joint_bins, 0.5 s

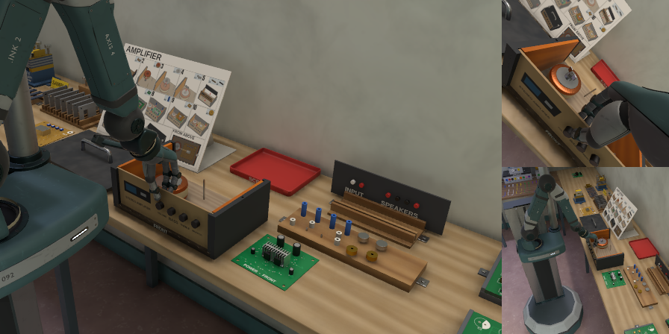R joints -87 23 141 -19 -5, 68 407 108, 5 -4 -100, -2 100 -4, 14, tips 15 32 125, 21 62 125, 5 61 125. Torso joints 649. Base. Camera 740 -346 722, -44 76 -48, 85 53 5

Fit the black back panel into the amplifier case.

128 121 129 134 128 54 128 129 128 128 126 128 128 128 128 128 128 128 128
